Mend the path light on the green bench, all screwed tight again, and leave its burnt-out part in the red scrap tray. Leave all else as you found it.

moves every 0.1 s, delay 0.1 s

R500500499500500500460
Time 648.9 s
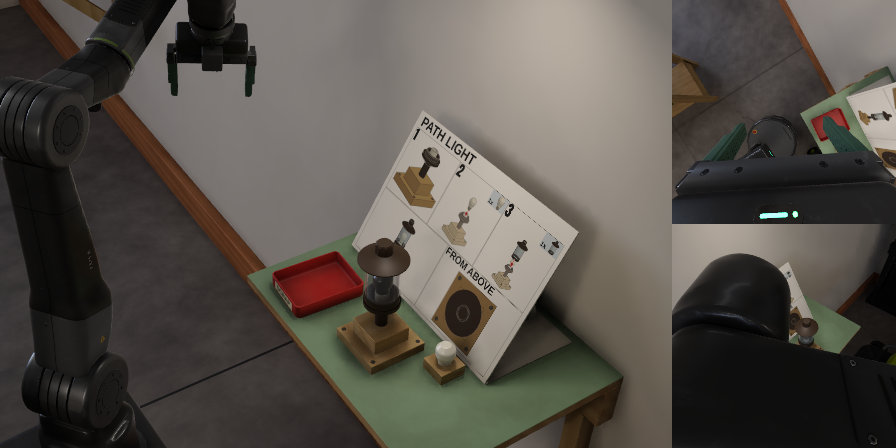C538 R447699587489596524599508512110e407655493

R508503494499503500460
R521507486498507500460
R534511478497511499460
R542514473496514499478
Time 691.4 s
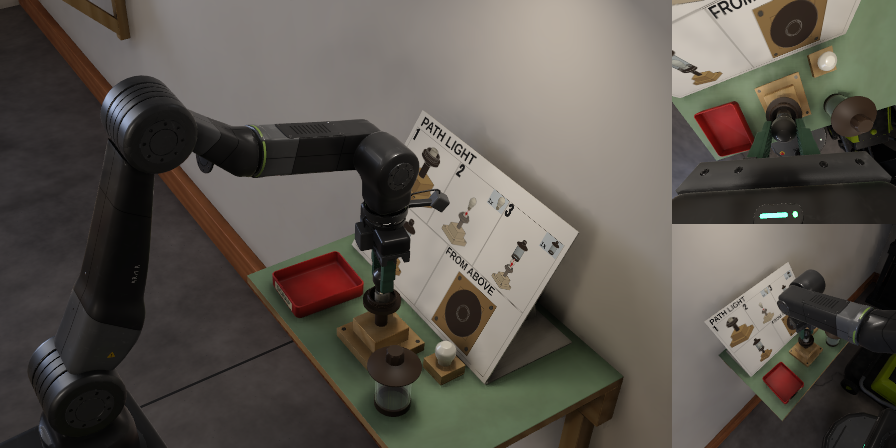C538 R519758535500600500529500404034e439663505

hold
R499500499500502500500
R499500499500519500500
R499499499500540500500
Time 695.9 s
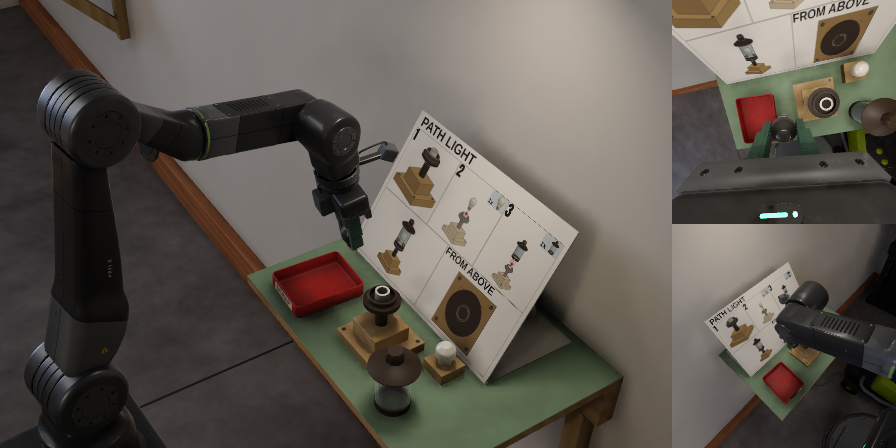C538 R506747551516598513543506410033e420657499

R481506525513493489500
R483510523513494489500
R484516522513495490500
R486520520513495490500
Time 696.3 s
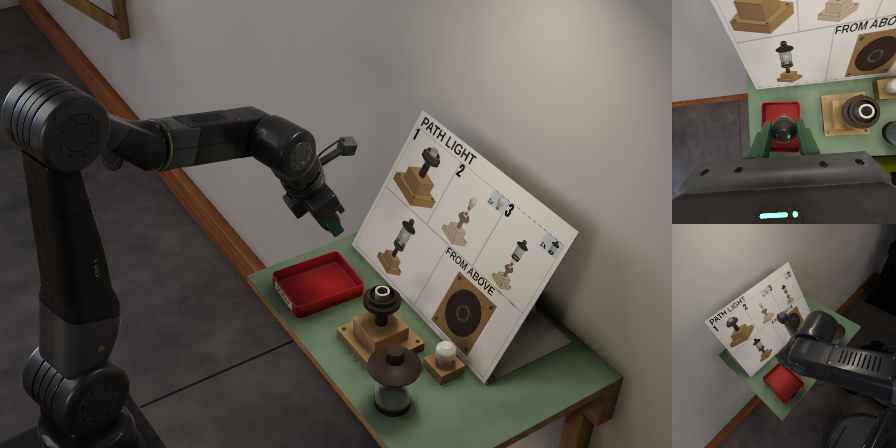C538 R497750563531588535555513417033e412656494

R489526517514496489500
R491531514514497490500
R494534510513498491500
R496536507512499491500
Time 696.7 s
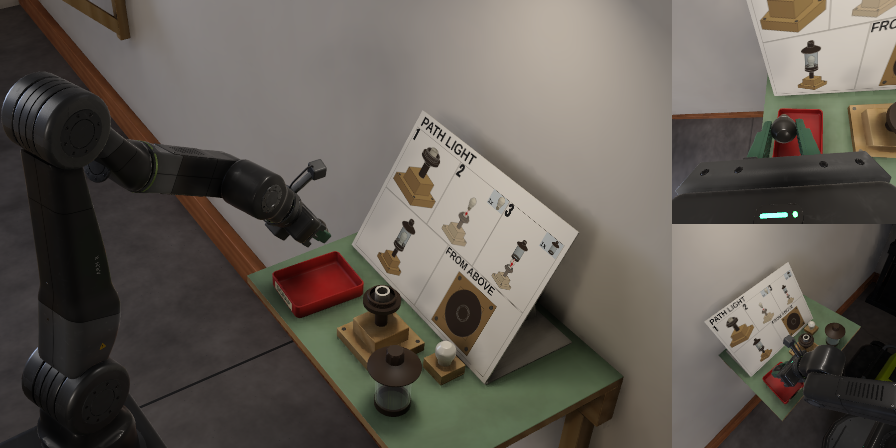C538 R491761571541573554562521424033e413656497

R497533504509500494500
R498527502506500496500
R500515500
hold
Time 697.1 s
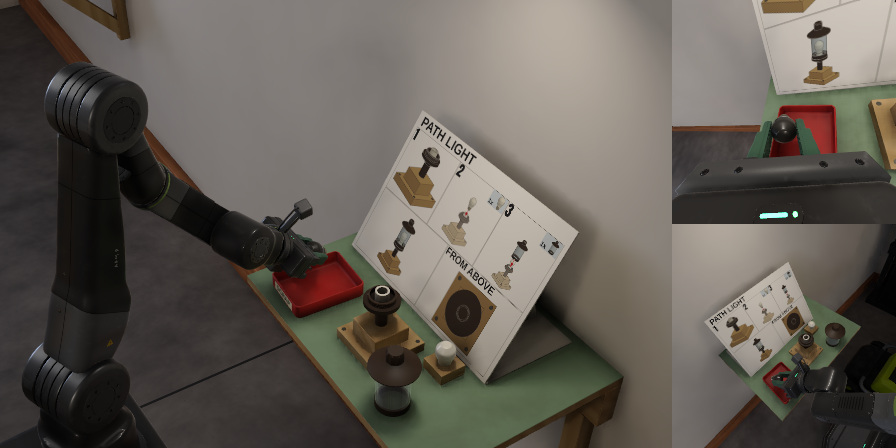C538 R490775574548561563565525428033e423660510

hold
hold
R499499500501500500500
hold
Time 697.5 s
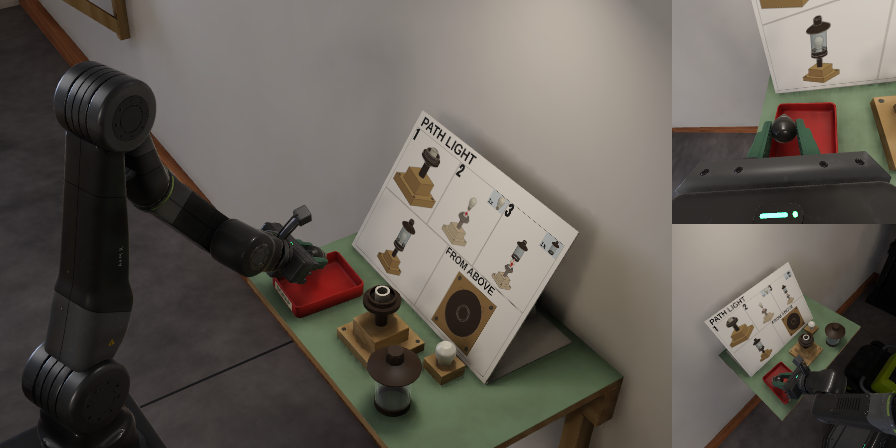C538 R490776574548560564565525428033e424660512

hold
R500500499
hold
R500505499
R499514498
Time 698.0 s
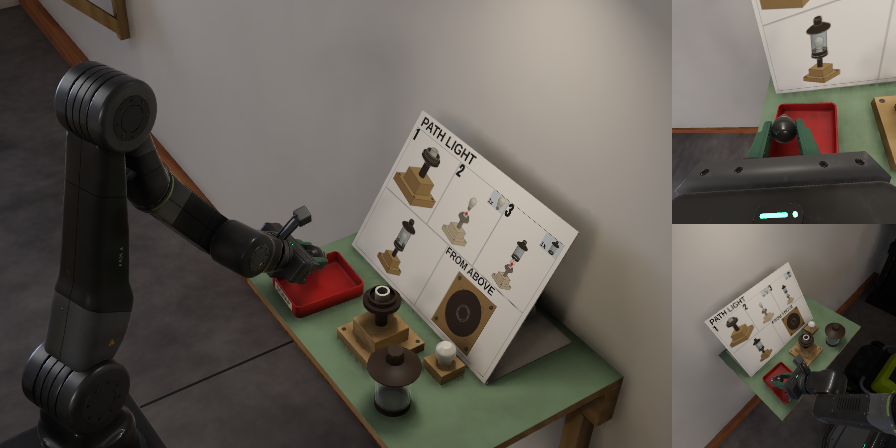C538 R490777574548560564565525428033e424661512

R499519498
R499518498
R499515497499500500500
R500512497
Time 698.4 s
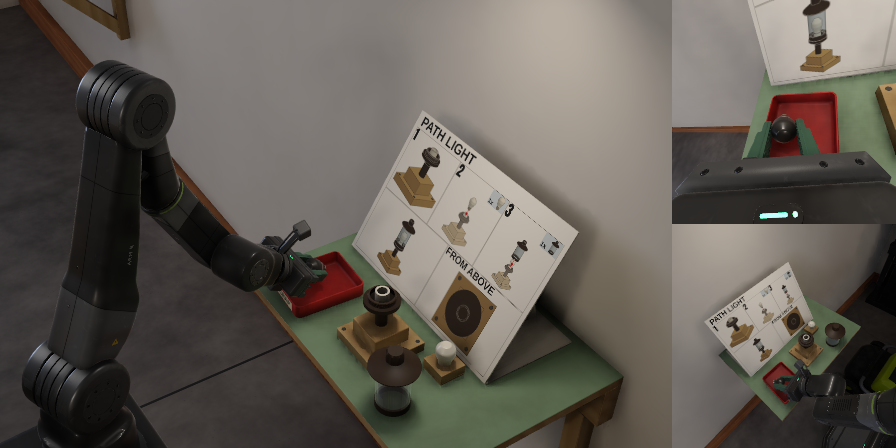C538 R490784573548560564565525428033e429664518

R500507498
R499503499
hold
hold
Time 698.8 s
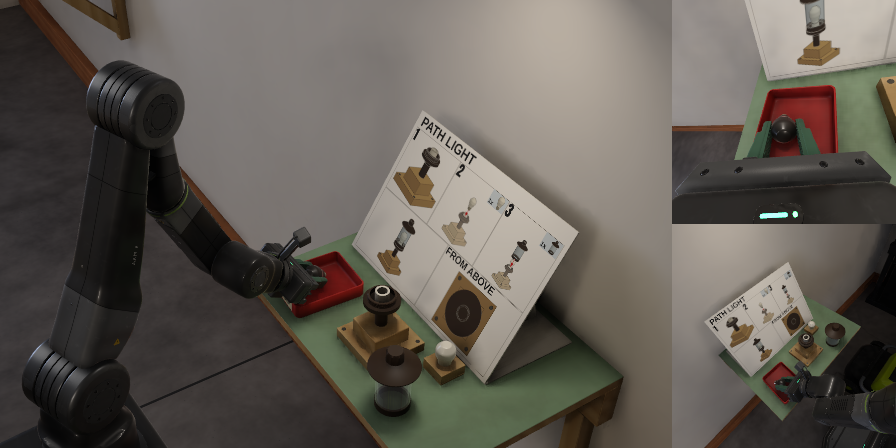C538 R490787572548560564565525428033e431665521

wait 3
R500500500
hold
R501500499
hold
hold
R499500500500500500511
hold
hold
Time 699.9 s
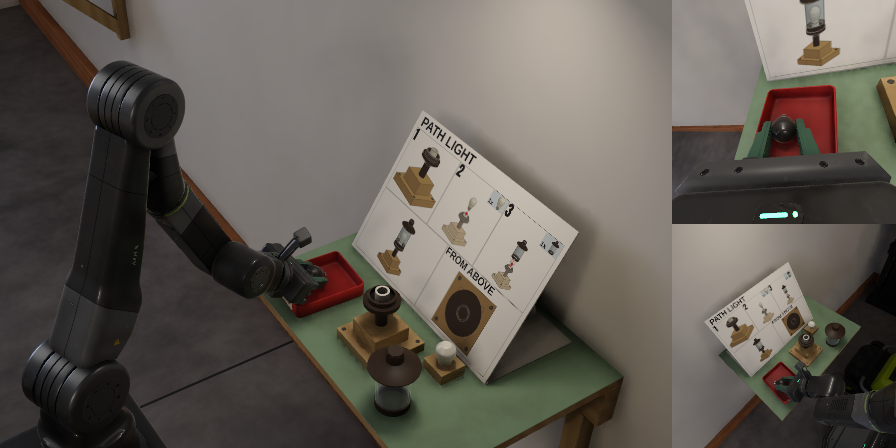C538 R490787572548560564565525428033e432666521

R500500499
hold
hold
R500497500
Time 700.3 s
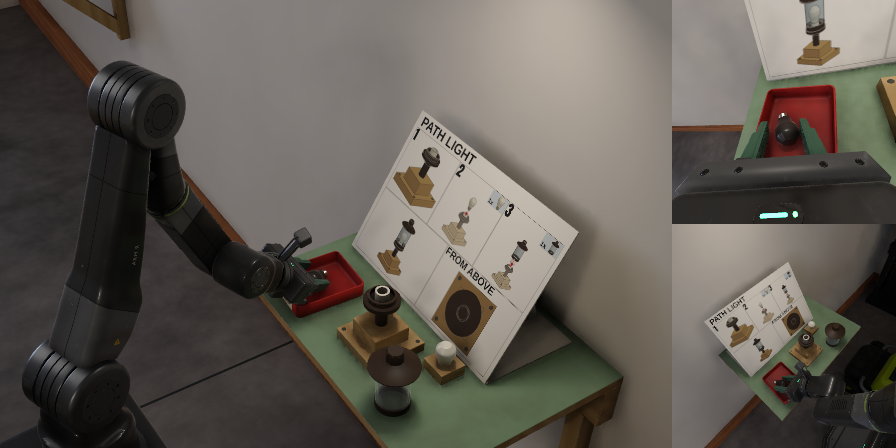C538 R490787572548560564565525428044e432666522

R500485499500500501500
R499472499498500502500
R499461498495500504500
R501457497492501506500
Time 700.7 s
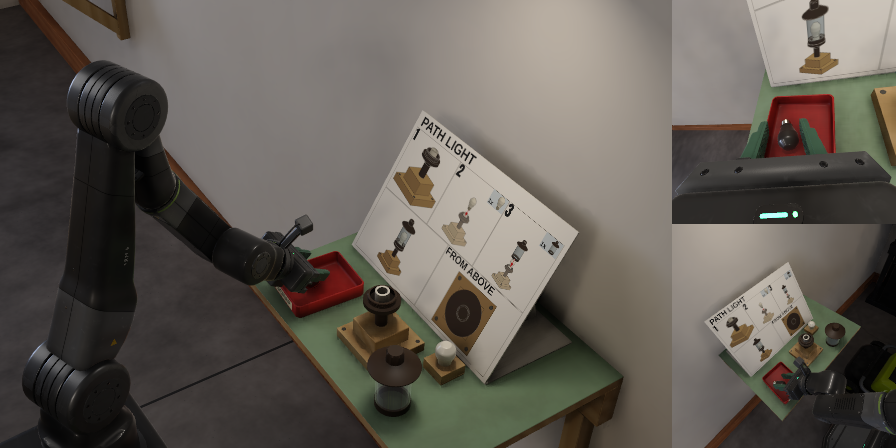C538 R490779572546563562564525428044e427662515

R504464493491502506500
R504473493493501506500
R505478494494501505500
R505479494493501505500
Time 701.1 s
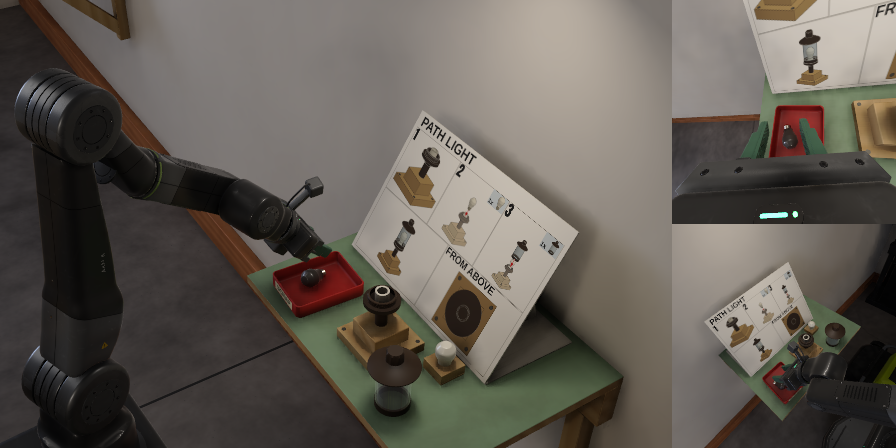C538 R492764570541573554561522424044e415657499

R510478488491504507500
R518475481488506510500
R525478475487507511500
R528484471487508512500
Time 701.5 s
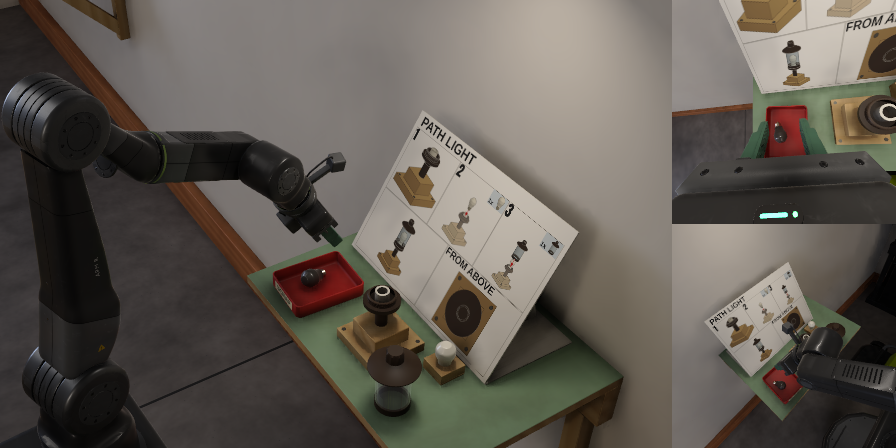C538 R498754564535585539553516417044e413656495

R530492470487509513500
R531497469487510513500
R533500467488510513500
R534501465488510514500
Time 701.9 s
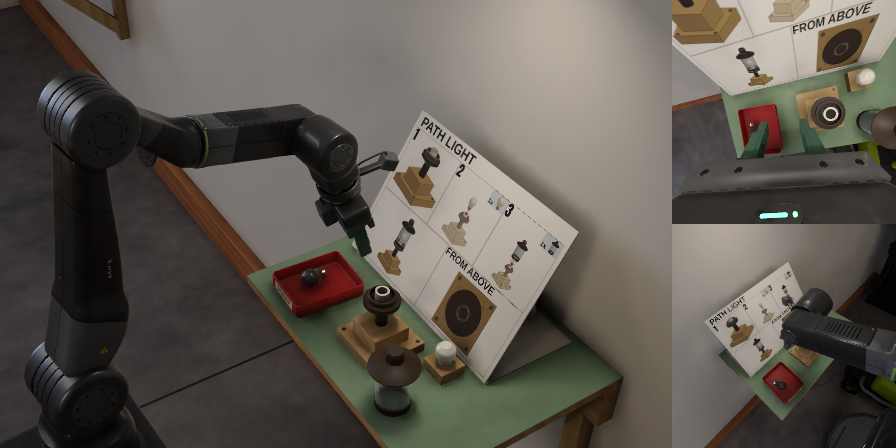C538 R509751552523595521541510409044e422657499

R536502464490510514500
R538502464491510512500
R539501464494510509500
R539501465497510505500
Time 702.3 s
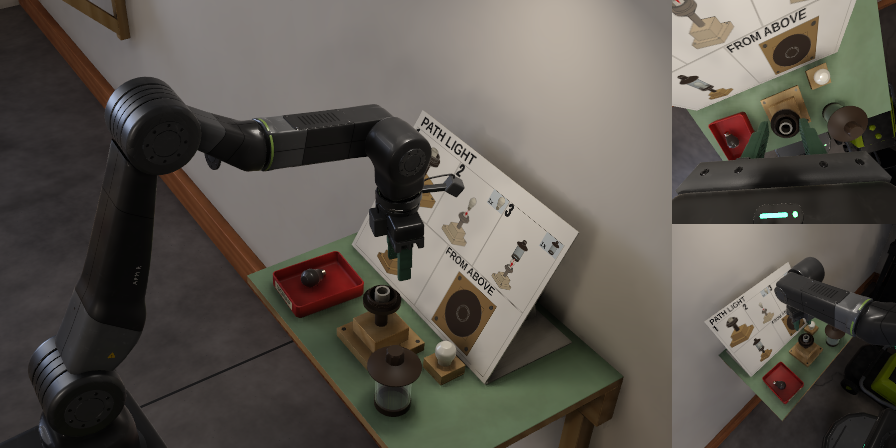C538 R527751535503600502523502403044e440663505

R537508467498509502500
R533518470499508500500
R524530479
R512538490500502499500
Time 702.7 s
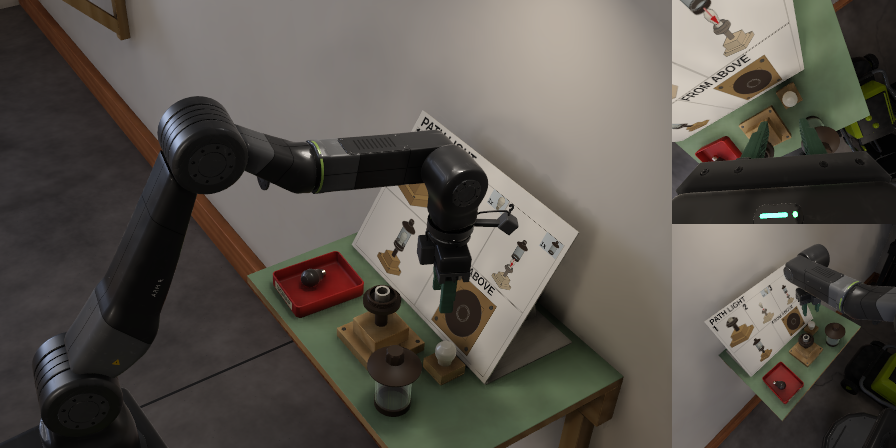C538 R543757521499600501511501401044e455670505

R503538497
R499531500
R498518500
R499506500
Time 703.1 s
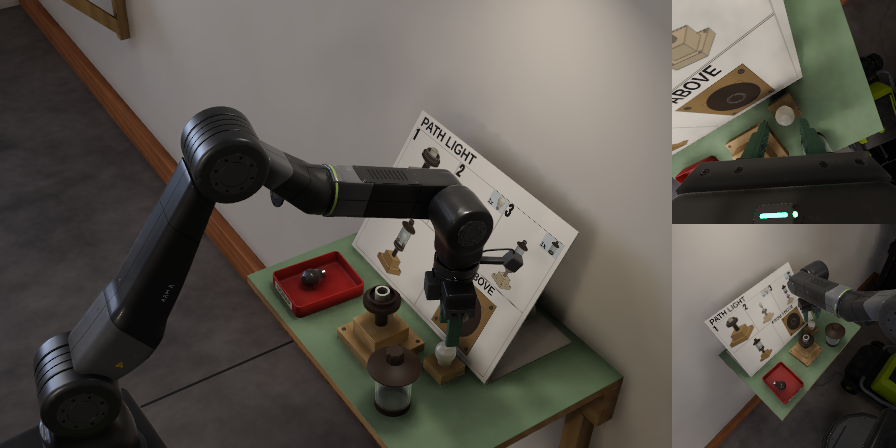C538 R545772520499600500510500400044e462675506

R499500500
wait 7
R498499501
hold
R499499500
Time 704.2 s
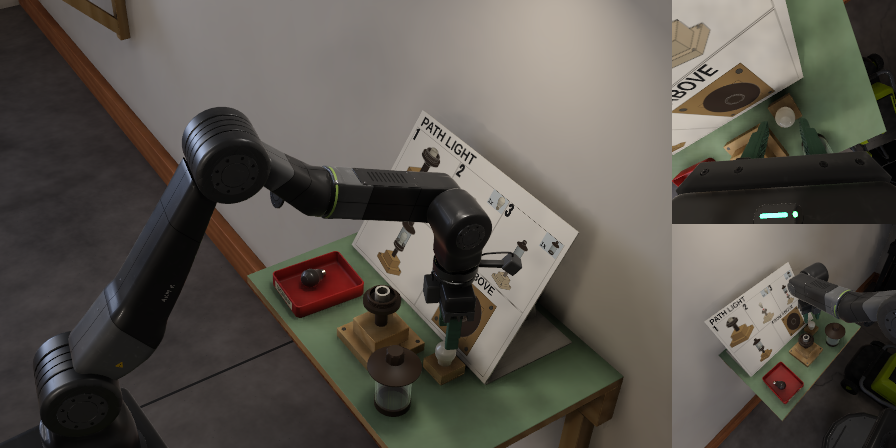C538 R545773520500600500510500400044e462675506

hold
hold
R499506500
R498514499
R498519499
